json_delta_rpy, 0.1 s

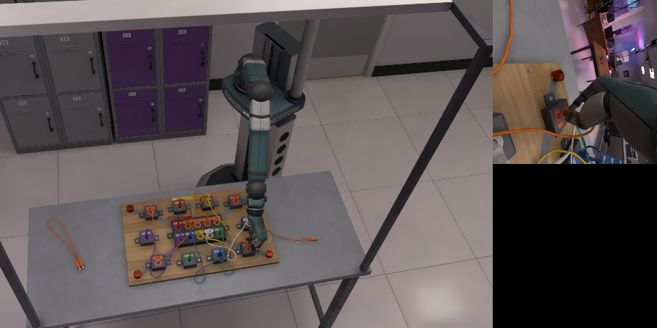R 488 550 59, 44 -7 -90, 10 99 -2, 0, tips 15 37 124, 16 57 125, 7 45 63. Base. Camera 1314 1244 1846, -46 -44 -77, -76 64 10

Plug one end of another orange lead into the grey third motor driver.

{"arm": {"position": {"x": 0.2, "y": 0.8, "z": 2.8}, "thumb": {"thumb_x": 1.6, "thumb_y": 9.8, "thumb_z": -6.1}, "index": {"index_x": 2.0, "index_y": -10.1, "index_z": -6.1}}}
